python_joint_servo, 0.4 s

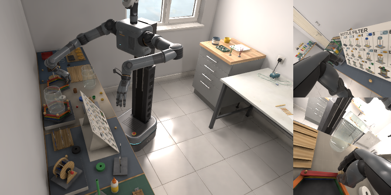R joints 42 52 -47 54 106 -94 -121, 513 -380 71, -3 4 -100, -51 86 5, 9, tips 17 34 123, 25 59 124, 6 59 125, -14 43 57. L joints 50 91 -55 111 -122 67 -108, 544 341 271, 0 1 -100, -87 -50 0, 96, tips 17 13 122, 29 -106 123, 6 -107 125, -18 -107 121. Torso joints 770. Base. Camera 1332 1136 1143, -64 -47 -61, -63 78 6
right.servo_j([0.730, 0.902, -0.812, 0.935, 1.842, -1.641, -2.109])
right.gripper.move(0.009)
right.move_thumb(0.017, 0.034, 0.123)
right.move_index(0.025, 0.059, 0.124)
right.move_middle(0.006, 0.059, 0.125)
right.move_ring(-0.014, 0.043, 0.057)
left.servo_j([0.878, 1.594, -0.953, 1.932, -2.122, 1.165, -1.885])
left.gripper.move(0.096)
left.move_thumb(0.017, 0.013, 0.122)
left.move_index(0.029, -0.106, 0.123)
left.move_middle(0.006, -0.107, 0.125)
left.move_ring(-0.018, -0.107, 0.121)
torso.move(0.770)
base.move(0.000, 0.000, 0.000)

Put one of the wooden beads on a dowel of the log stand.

right.servo_j([0.731, 0.900, -0.812, 0.931, 1.841, -1.641, -2.110])
right.gripper.move(0.011)
right.move_thumb(0.017, 0.033, 0.123)
right.move_index(0.025, 0.060, 0.124)
right.move_middle(0.006, 0.060, 0.125)
